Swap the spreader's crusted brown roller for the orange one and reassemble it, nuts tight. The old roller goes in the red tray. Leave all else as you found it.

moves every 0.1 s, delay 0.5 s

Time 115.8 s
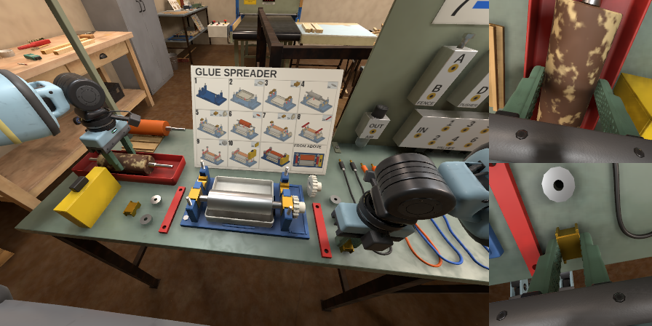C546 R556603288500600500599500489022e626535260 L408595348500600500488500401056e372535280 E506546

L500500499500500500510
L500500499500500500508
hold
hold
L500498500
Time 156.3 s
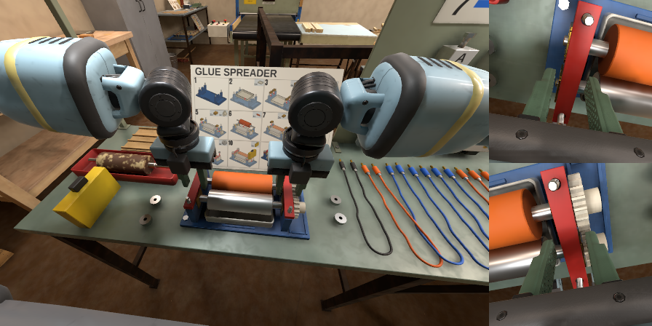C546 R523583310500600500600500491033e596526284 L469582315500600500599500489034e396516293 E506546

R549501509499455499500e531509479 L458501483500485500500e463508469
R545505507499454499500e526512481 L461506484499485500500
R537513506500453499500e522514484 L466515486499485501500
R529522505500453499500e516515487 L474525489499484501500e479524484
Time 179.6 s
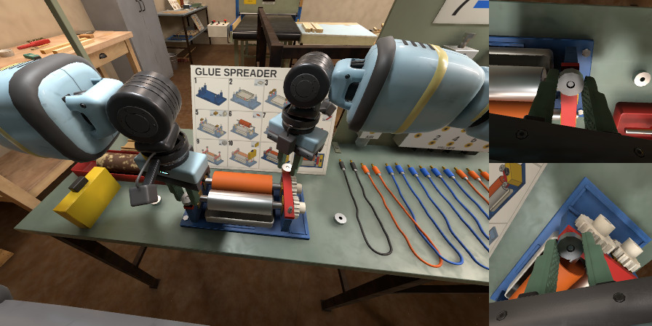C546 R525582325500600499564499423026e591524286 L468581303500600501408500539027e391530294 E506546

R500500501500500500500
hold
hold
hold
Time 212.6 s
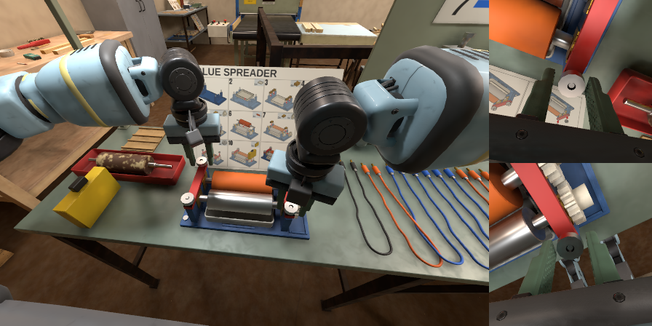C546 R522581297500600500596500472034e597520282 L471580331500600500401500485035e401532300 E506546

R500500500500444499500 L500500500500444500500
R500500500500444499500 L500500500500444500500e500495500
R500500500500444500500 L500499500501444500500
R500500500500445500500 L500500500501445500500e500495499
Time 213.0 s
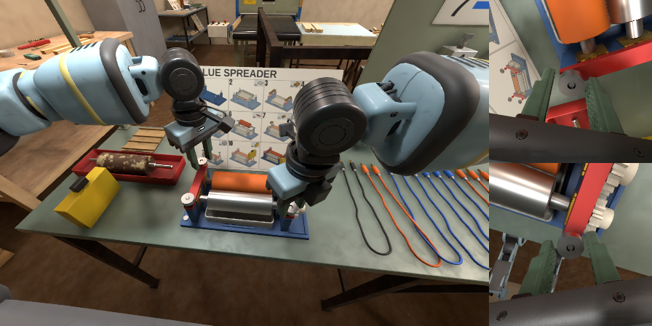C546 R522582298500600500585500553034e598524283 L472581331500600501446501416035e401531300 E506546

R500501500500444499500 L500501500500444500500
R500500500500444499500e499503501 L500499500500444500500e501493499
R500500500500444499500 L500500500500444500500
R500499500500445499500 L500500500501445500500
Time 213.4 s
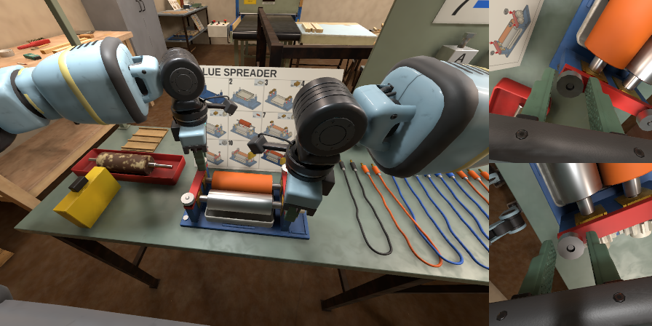C546 R522582297500600500517500598034e598527284 L472581331500600500526500403035e401529299 E506546

R499500500500445500500 L500500500501445500500e501494499
R500500500500444500500e501505500 L499500500501444499500
R500500500500444499500 L500499500500444499500
R500500500500444499500 L500499500500444500500
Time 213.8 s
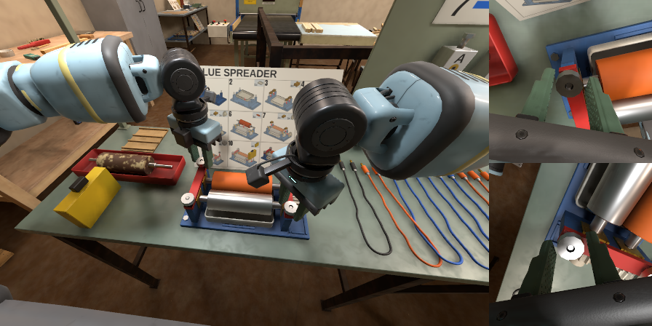C546 R522582297500600500438500579034e598530284 L472581331500600500589500455035e402527299 E506546

R500501500500444499500e500505501 L500501500500444500500e501494499
R500500500500445500500 L500500500501444500500
R500500500500448500500 L500500500501448500500
R500500500500467500500 L500500500500468500500
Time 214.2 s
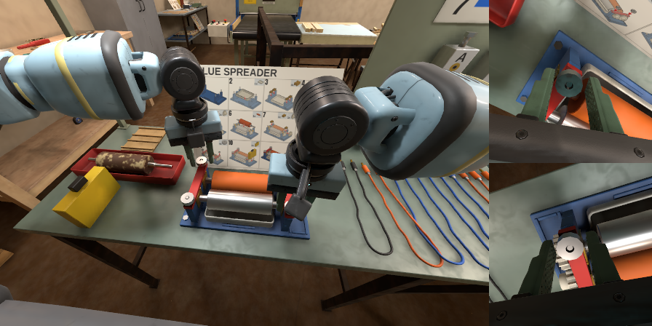C546 R522581297499600500400499507034e598533284 L471580331500600501593500536035e401524298 E506546

L500500500500488500500
hold
R500500500500500500465 L500500500500501500465
hold
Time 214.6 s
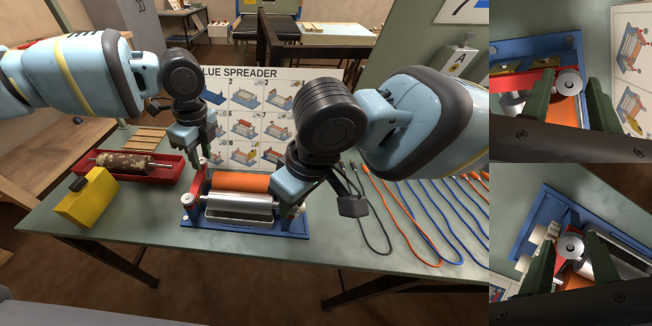C546 R522581297500600500428500431034e598535285 L471580331500600500536500593035e402522298 E506546

hold
hold
R500500500500504500500 L500500501500504500500
R500500500500524500500e500495500 L500500501500523500500e499500500
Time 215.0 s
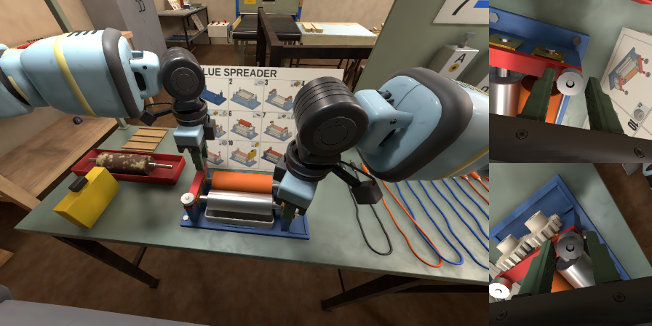C546 R522581297499600500451500413034e598536285 L472580331500600500507500600035e402521298 E506546

R500500500500544500500 L500500501500544500500
R500500500500554500500e501492499 L500500501500554500500
R500500500500555501500 L500500501499556500500
R500500500500555501500 L500500501499556500500e499506501
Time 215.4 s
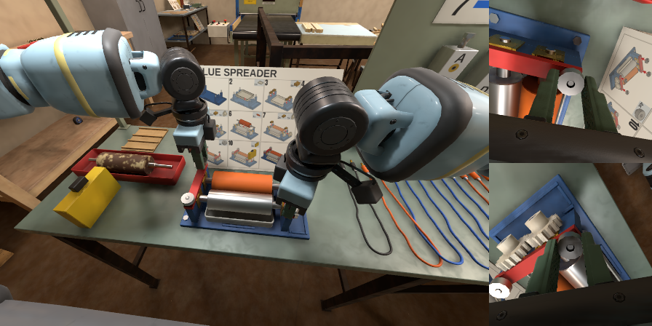C546 R522581298499600500451500413025e598537285 L472580331500600500508500600026e402522298 E506546

R500500500500556501500 L500500501500557500500
R500501500500556501500e501493499 L500500501500556500500e500504501
R500501500500556501500 L501500502500556500500
R500501500500556501500 L501500502500556500500
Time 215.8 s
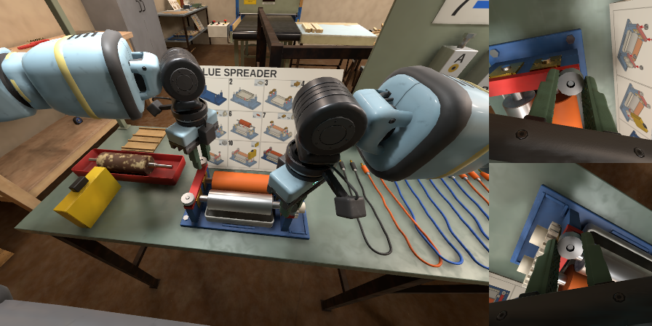C546 R522582298500600500412500452025e598534285 L472581331500600500558500581026e402523298 E506546

R499501500501556501500e502495498 L501500502500557500500e500504500
R499500500501555501500 L501500502500557500500
R499500500501556501500e500493499 L502500501500557500500
R499500500501556501500 L502500501500556500500
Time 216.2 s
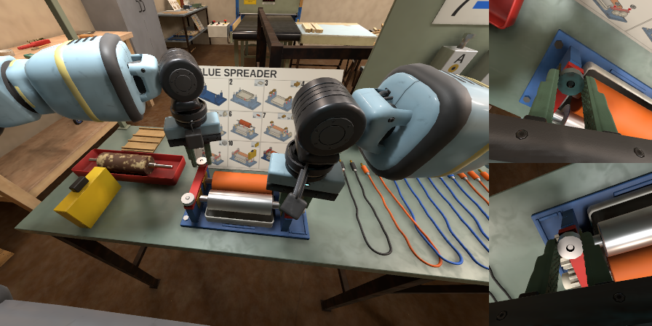C546 R522581298500600500405500532025e598532284 L471580331500600500599500511026e401525299 E506546

R499500500501556502500e503492497 L502500501500557500500
R499500500501555501500 L502500501499556499500
R499500500501556501500 L502500501499557499500e501503501
R500500500501556501500 L502500500499557500500
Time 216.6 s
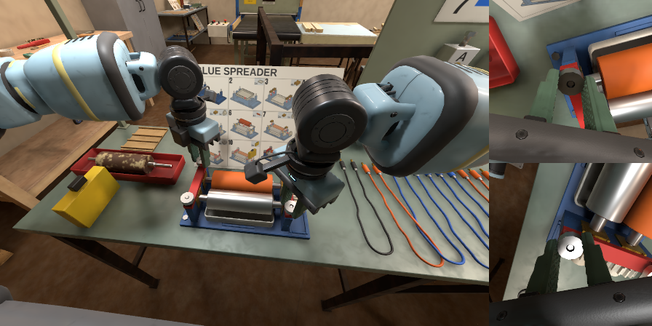C546 R522581297501600500461501592025e597529284 L471580331500600500575500434026e401527299 E506546

R500500500501556501500e499492498 L502500500499556500500
R500500500501555501500 L502500500499556500500
R500500500501555501500e499491498 L502500500499557500500e500503501
R500500500501556500500 L502500499499557500500
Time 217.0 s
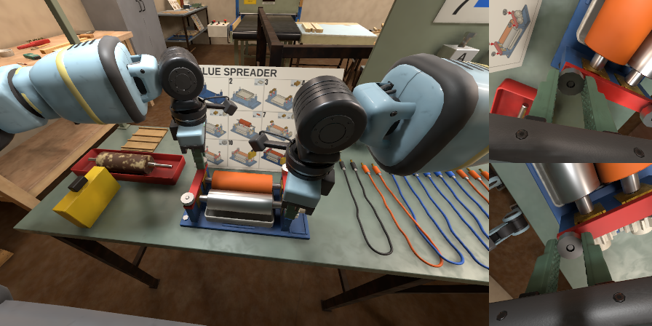C546 R522581297500600499542501591025e598526283 L471580331499600500501500400026e401530299 E506546

R500500500501556500500 L502501499499557500500
R500500500501556500500e499489497 L502500499499557500500e502502500
R500500501501556500500 L501500499499556500500
R500500500501556501500 L501500499499557500500
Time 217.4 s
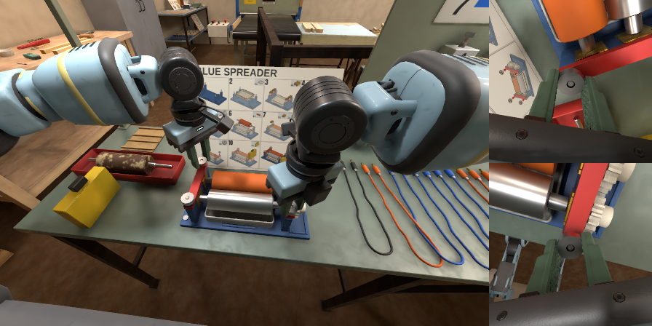C546 R522581297500600499595500530025e598523283 L471580331500600501427500432026e401531299 E506546

R500500500501552501510e499490497 L501500499499553500510e501502501
R501500500501532500500 L501500499500533500509
R501500500501512500500
hold
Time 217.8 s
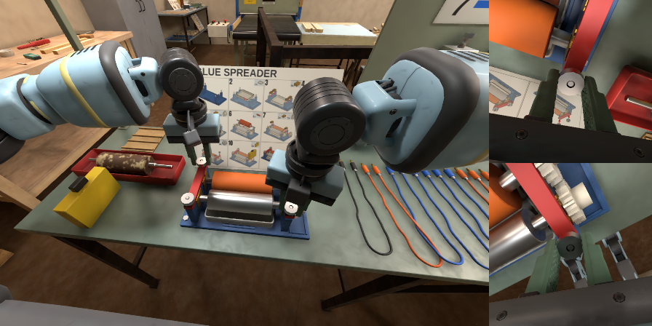C546 R522582297500600499586500449025e597519282 L471580331500600500400500509026e401533300 E506546

R500500501
hold
hold
hold
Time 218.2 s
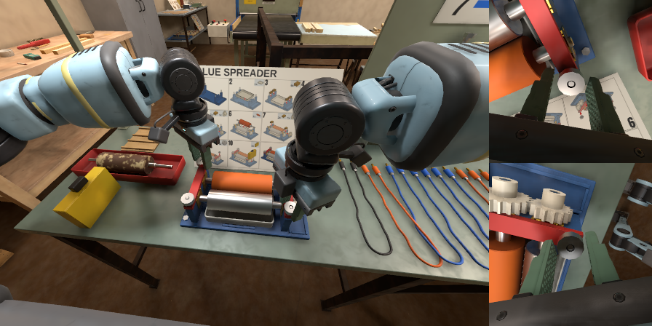C546 R522582297500600499534500406035e596516281 L472581331500600500430500571036e401534300 E506546

R500500500500477500500 L500500500500477500500
R500500500500453500500 L500500500500454500500
R500500500500445500500e502509502 L500501500500445500500e500496500
R500501500500445499500 L500500500500445500500
R500500500500444499500 L499499500501444500500
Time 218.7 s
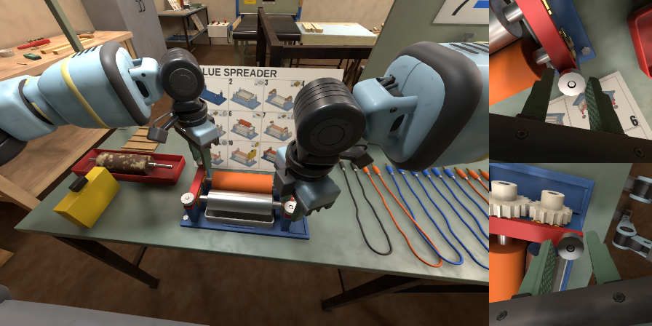C546 R522582297500600500532500405035e596515281 L472581331500600500431500572035e401534300 E506546

R499500500500444499500e500508502 L500500500501444500500e501497499
R500500500500444499500 L500501500500444500500
R500500499499444499500 L500500500500444500500e501495500
R500500500499444500500e500509502 L500500500500444500500
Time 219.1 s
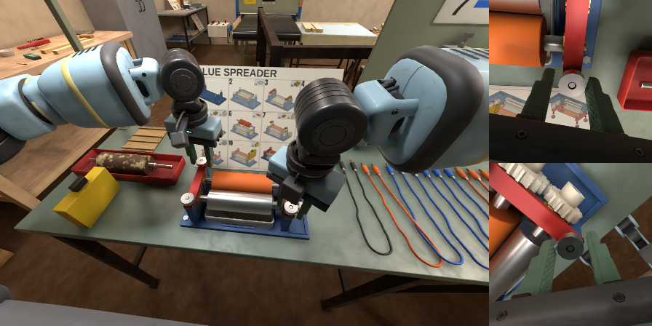C546 R522582297499600500583501444035e597519281 L471581331500600500401500516035e401533300 E506546

R500500500500444500500 L500499500501444500500
R500500500500444500500 L500500500501444500500
R500501500500444499500e499506502 L500502500500444500500e500498501
R499500501500444499500 L500500500500444500500
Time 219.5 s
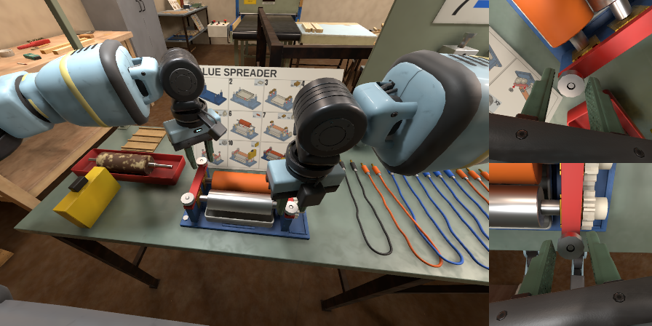C546 R522582297500600500597500524035e598522282 L471581331500600500422500437035e401532300 E506546

R500500500500445499500 L500499500500445500500e500495500
R500500499500444500500 L500499500501445500500
R500500500500444500500 L500500500501444500500e499493498
R500501500500444499500e500504501 L500501500500444500500
